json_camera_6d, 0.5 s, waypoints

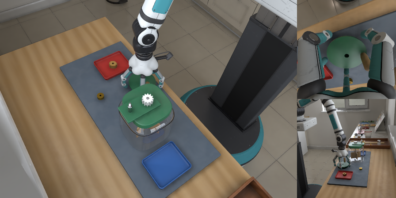R -24 -69 919, -5 55 83, -60 65 -47, 120, tips 0 -68 147, 64 -21 147, 40 55 147, -40 55 147, -65 -21 146. Base. Camera 766, 6 -55 -83
{"arm": {"position": [-0.024, -0.069, 0.919], "rotation": [0.801, 0.522, -0.293, -0.596, 0.651, -0.469], "gripper": 0.120, "thumb": [0.000, -0.068, 0.147], "index": [0.064, -0.021, 0.147], "middle": [0.040, 0.055, 0.147], "ring": [-0.040, 0.055, 0.147], "little": [-0.065, -0.021, 0.146]}, "base": [0.000, 0.000, 0.000]}

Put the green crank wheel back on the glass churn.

{"arm": {"position": [-0.024, -0.070, 0.919], "rotation": [0.801, 0.522, -0.293, -0.596, 0.652, -0.469], "gripper": 0.099, "thumb": [0.000, -0.056, 0.147], "index": [0.053, -0.017, 0.147], "middle": [0.033, 0.046, 0.147], "ring": [-0.033, 0.045, 0.147], "little": [-0.053, -0.017, 0.146]}, "base": [0.000, 0.000, 0.000]}
